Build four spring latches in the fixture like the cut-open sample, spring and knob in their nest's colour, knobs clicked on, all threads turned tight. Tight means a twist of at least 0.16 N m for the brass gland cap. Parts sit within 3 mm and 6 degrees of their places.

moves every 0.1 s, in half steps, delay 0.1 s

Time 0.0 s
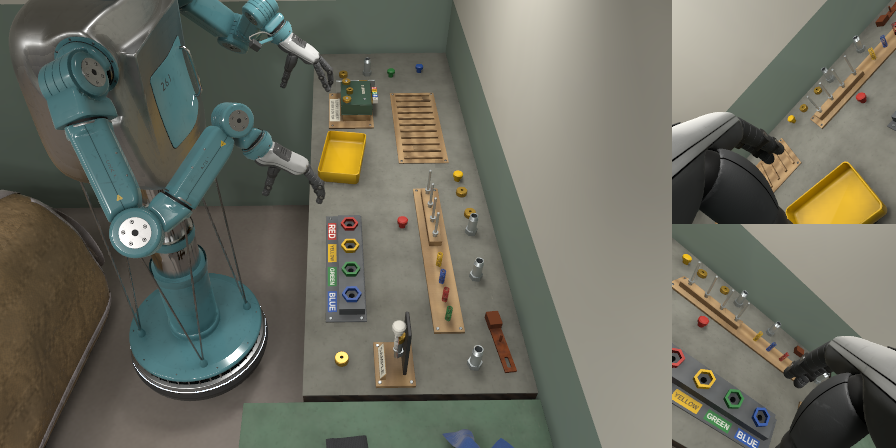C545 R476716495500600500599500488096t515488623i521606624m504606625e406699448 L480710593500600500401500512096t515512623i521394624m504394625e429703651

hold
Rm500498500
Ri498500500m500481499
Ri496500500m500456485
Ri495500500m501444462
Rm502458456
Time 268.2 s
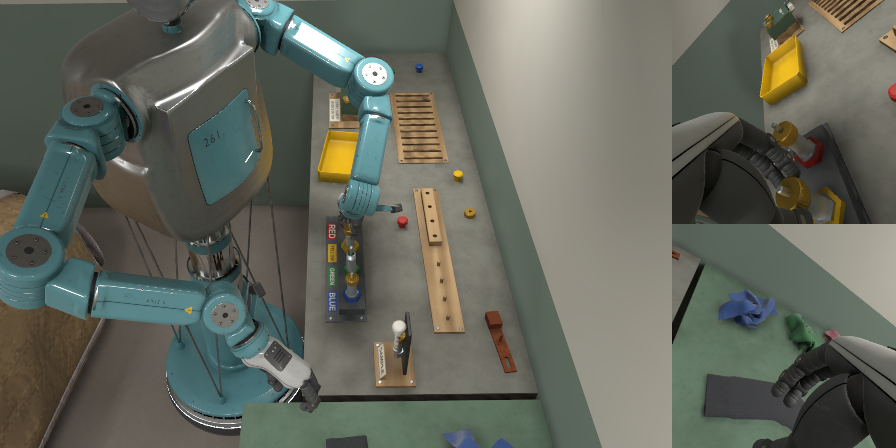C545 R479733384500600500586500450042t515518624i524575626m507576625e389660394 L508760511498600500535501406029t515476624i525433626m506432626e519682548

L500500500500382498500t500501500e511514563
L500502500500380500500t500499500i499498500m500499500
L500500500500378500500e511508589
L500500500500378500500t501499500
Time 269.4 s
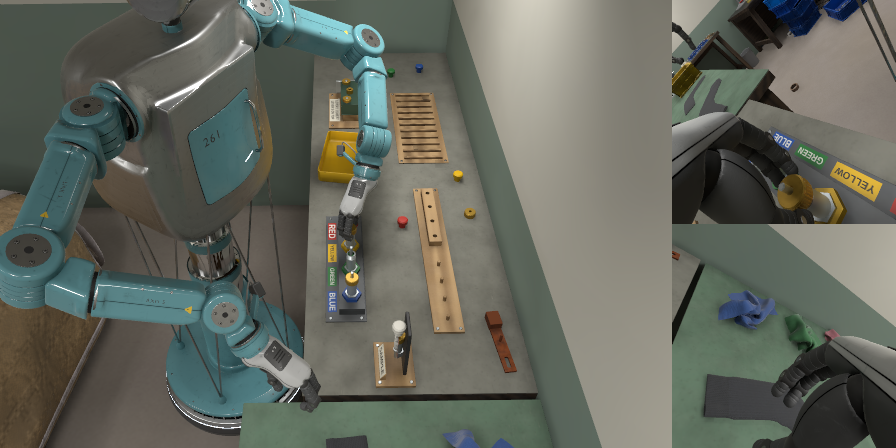C545 R479733384500600500586500450042t515518624i524575626m507576625e389660394 L508760511500600501530499595032t515477624i524430626m506430626e516688599

L500502502500402498500
L500500500500394498500
L500500498500384498500
L500500498500378498500
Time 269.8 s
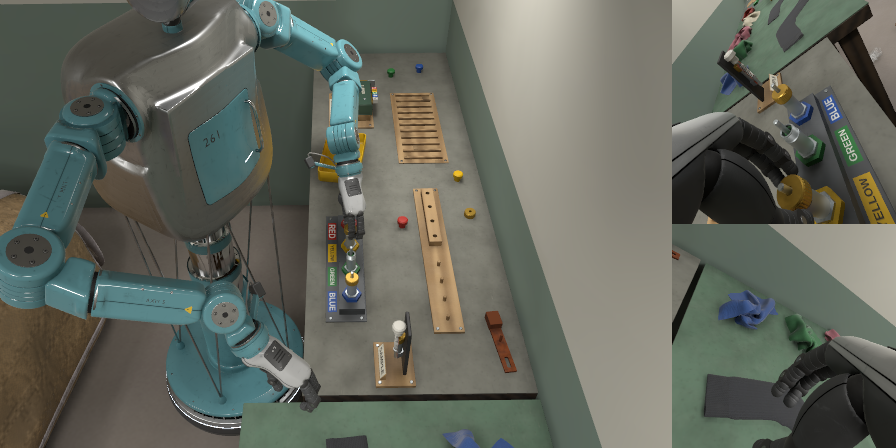C545 R479733385500600500586500450042t515518624i524575626m507576625e389660394 L508760511499600501459499591032t515477624i524430626m506430626e502702606

L500500500500376498500
L498500500500376498500
L498500498502380498500e421568394
L496500498502398500500
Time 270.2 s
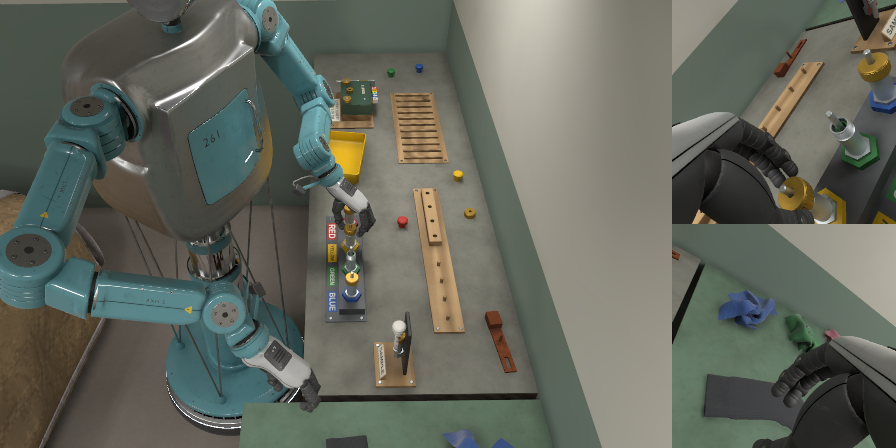C545 R479733384500600500586500450042t515518624i524575626m507576625e389660394 L508760511500600499404500527033t515477624i524430626m506430626e485720594

L496500498502420500500
L496500498502454500500
L498498498502482500500
hold
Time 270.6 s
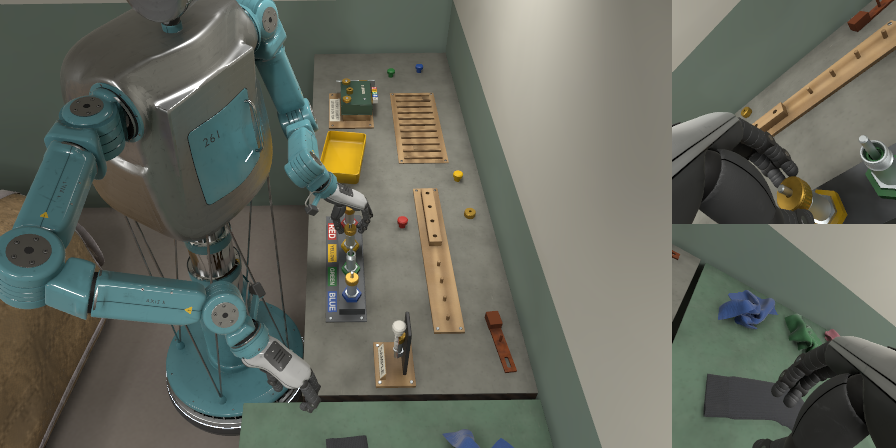C545 R479733384500600500586500450042t515518624i524575626m507576625e389660394 L508760511500600500402500479033t515477624i524430626m506430626e474727578

hold
L498502498500502500500t500498500i500504500m500503500
L498502500500504500500t500495500i500506500m500506500
L498500500500506500500i500507500
L500500500500510500500t500499500i500507500m500506500
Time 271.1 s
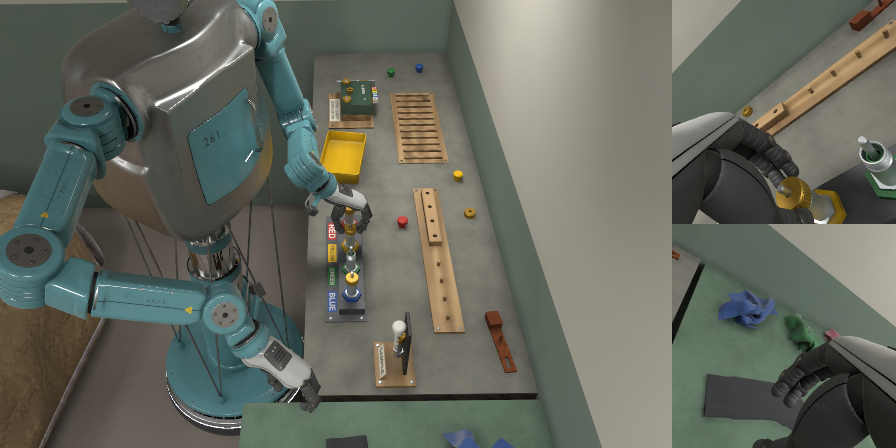C545 R479733384500600500586500450042t515518624i524575626m507576625e389660394 L508760511500600500402500480028t515475624i524433626m506432626e474727577

L500500500500530500500i500503499m500501499e522490530
L500502500500554500500t500493498i499504498m500503498
L500502500500582500500t500485497i499506498m500504498
L500502500500602500500t501483496i499507498m500506498
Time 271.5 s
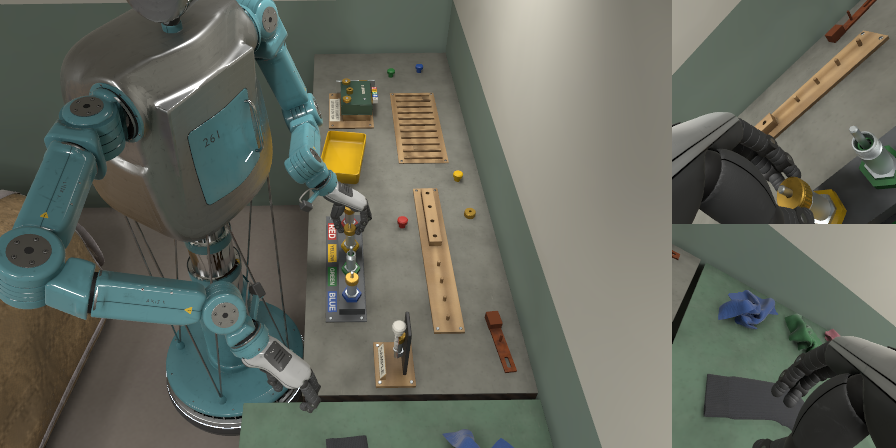C545 R479733384500600500586500450042t515518624i524575626m507576625e389660394 L508760511500600500400500501024t516475624i524436626m506436625e478725584

L500502500500612500500i499508498e578430596
L500502500500616502500i499509498m500508498
L500502500500616502500t500485496
L500502500500614502500
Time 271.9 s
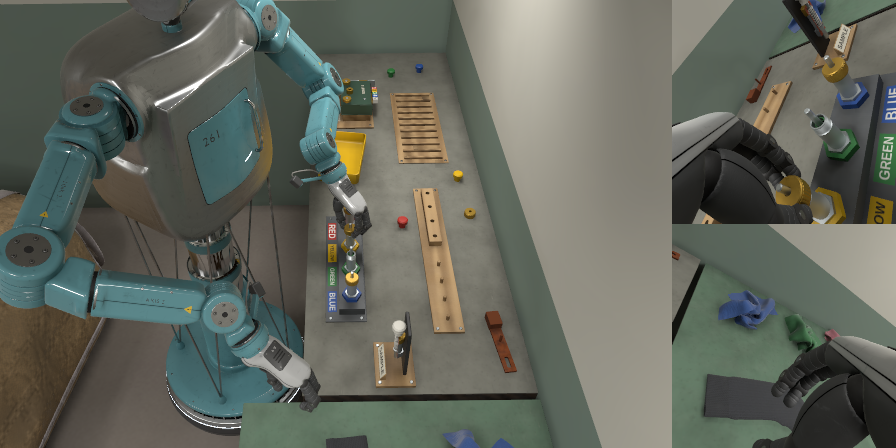C545 R479733385500600500586500450042t515518624i524575626m507576625e389660394 L507760511501600501429500570022t516473624i524436626m507436625e493712601

L500502502498608502500
L500502502498600502500
L500502500500596502500
L502502500502594502500
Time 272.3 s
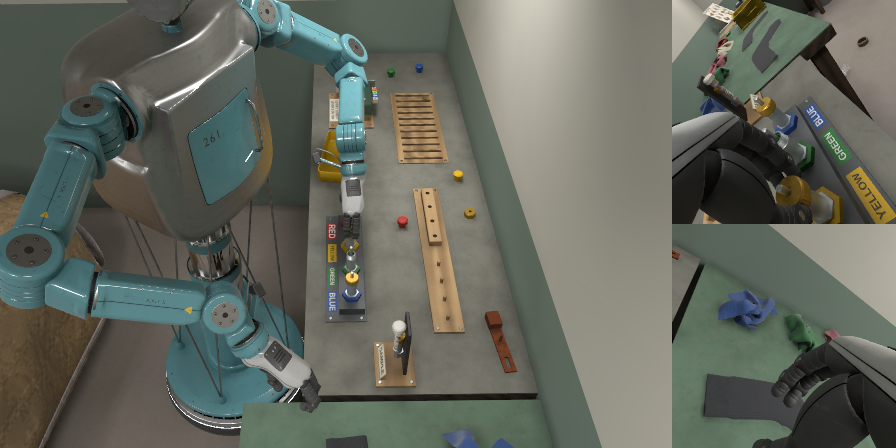C545 R479733384500600500586500450042t515518624i524575626m507576625e389660394 L507760511501600500498500600022t515473624i525436626m507436626e507696605

L502502500502594502500
L502502500500602502500
L502502500500610502500
L500502500500616500500e525500404
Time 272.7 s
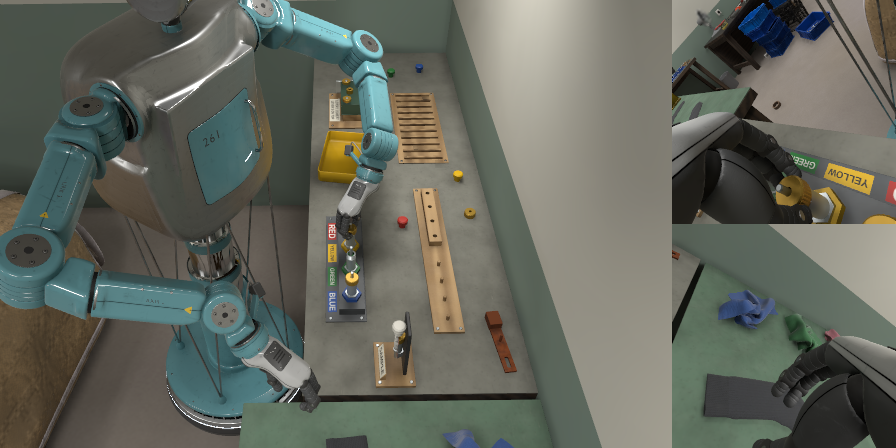C545 R479733384500600500586500450042t515518624i524575626m507576625e389660394 L507760511500600501562499579022t515473624i525436626m507436626e516691595

L500502500500618500500
L500502500500618500500
L500502500502616500500
L500502498502616498500e502480396
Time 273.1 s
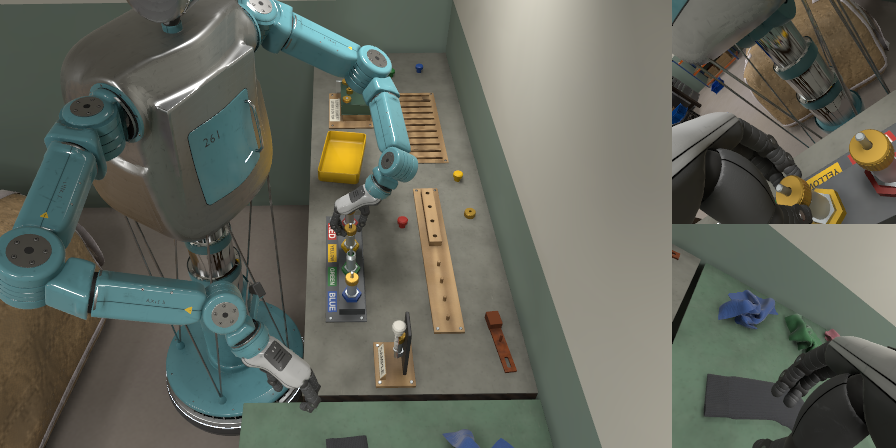C545 R479733384500600500586500450042t515518624i524575626m507576625e389660394 L507760511500600499600500508022t515473624i525436626m507436626e519691575

L500502498502616498500
L500502500502616498500
L500502500502616498500e491484431
L500502498500618498500
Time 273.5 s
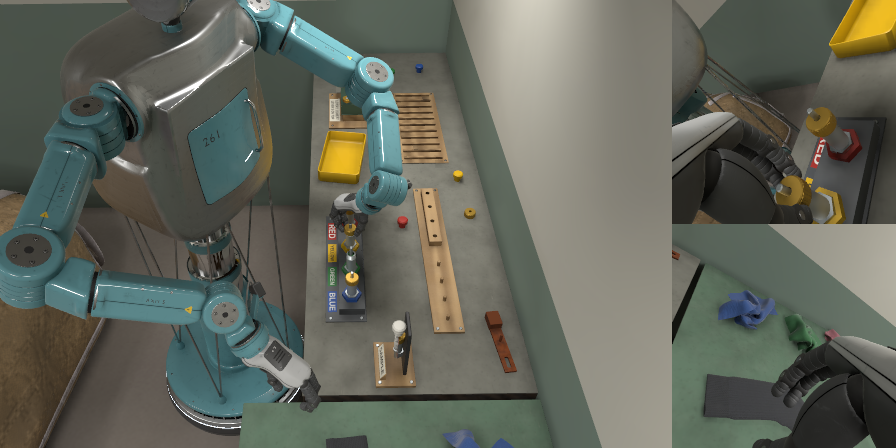C545 R479733384500600500586500450042t515518624i524575626m507576625e390660394 L507761511499600500574500433022t516473624i525436626m507436626e519688556

L500500498500612498500e498470452
L500500498500594500500e501464462
L500502498500570500500t502485496m499507497
L500502498500538500500
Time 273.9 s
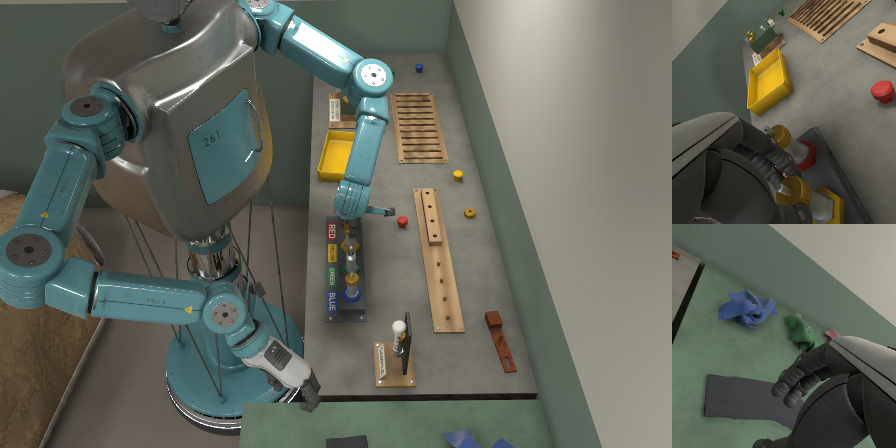C545 R479733385500600500586500450042t515518624i524575626m507576625e389660394 L507761511500600500507500400022t516473624i525436626m507436626e518682547

hold
L500502498500502500500
hold
Lt500485496
Lt500493499i499504499m500503499
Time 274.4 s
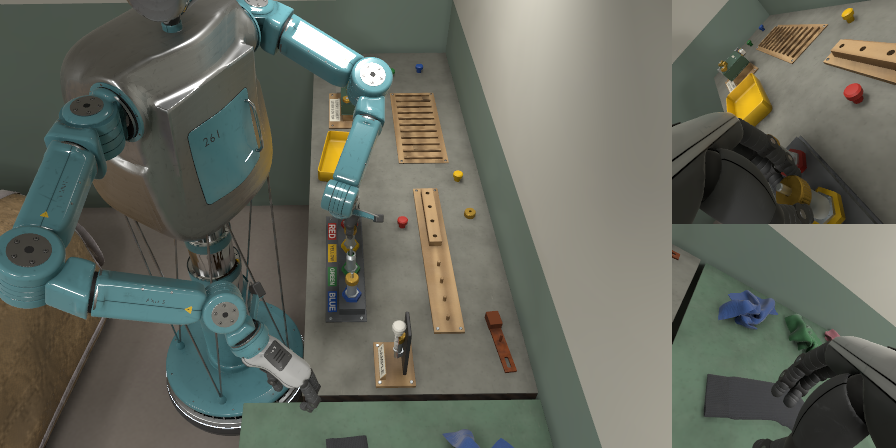C545 R479733385500600500586500450042t515518624i524575626m507576625e390660394 L507761511500600500489500401022t517473624i525436626m506436625e518680545

L500500498500496498500t500501500i500499500m500499500
L500500500500490498500
L500502500500486500500t500502500i500499500m500499500
L500502500500472500500t500502500i500498500m500498500
L500500498500452500500t500503500i500497500m500497500
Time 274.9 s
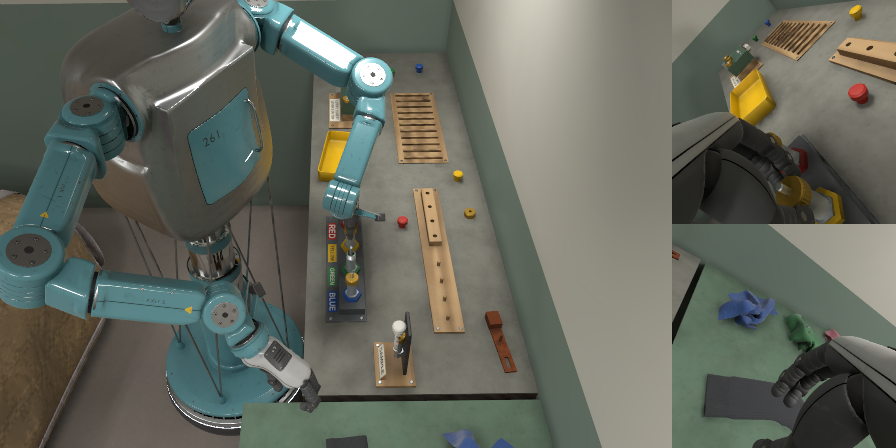C545 R479733384500600500586500450042t515518624i524575626m507576625e389660394 L507761511500600500495500400026t517475624i525434626m506435625e518681545

L500500500500428500500t500503500i500496500m500496500
L502498500498404500500t500501500e508510531
L502500500498392500500i500497500
L502498500500388500500t499500500
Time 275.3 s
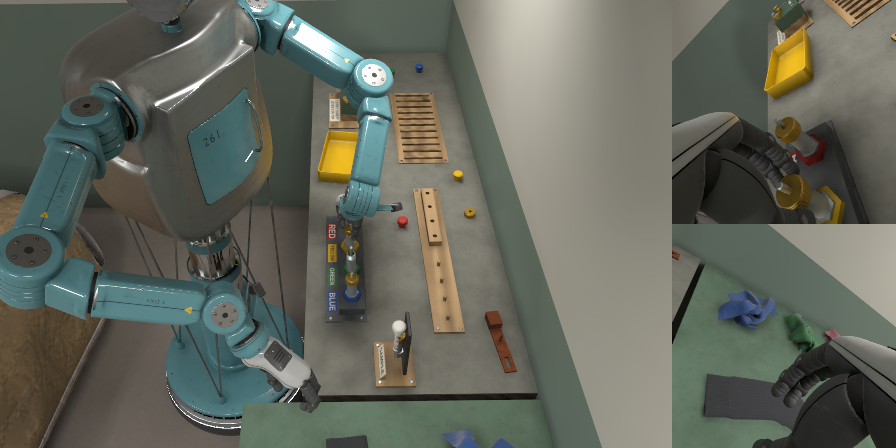C545 R479733384500600500586500450042t515518624i524575626m507576625e389660394 L507761511500600500543500410032t516477624i525430626m506431626e519683549

L500500500500386502500i499500499
L500498500500386500500t499500500e511510583
L500500500500388500500
L500500500500388500500
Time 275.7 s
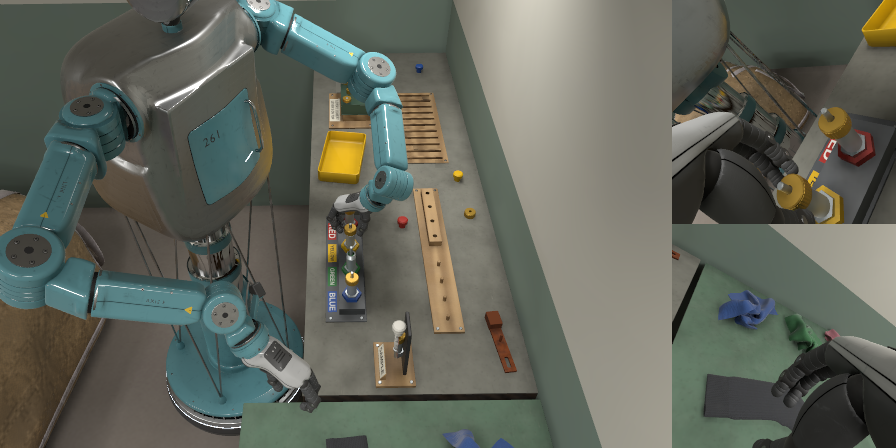C545 R479733384500600500586500450042t515518624i524575626m507576625e389660394 L507760511500600500595500469033t516477624i524430625m506430626e521686563

L502500502498386500500e498500604
L502500502498386500500
L500500502498390500500
L498500500500396500500
